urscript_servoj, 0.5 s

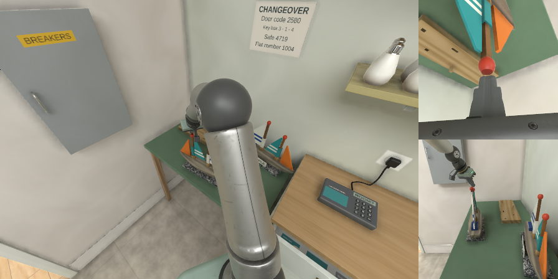R joints -7 27 -9 102 11 18 -9, 675 -2 1082, 56 -1 -83, 1 100 0, 0. Torso joints 589. Head -19 41. Camera 12 123 1608, 71 -24 -66, -32 -95 0
servoj([-0.1180, 0.4704, -0.1518, 1.7744, 0.1947, 0.3110, -0.1515])
rq_move(255)
set_torso([0.589])
set_head([-0.3245, 0.7202])

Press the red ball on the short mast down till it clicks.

servoj([-0.1111, 0.4871, -0.1427, 1.7800, 0.1997, 0.2888, -0.1568])
set_head([-0.3263, 0.7204])
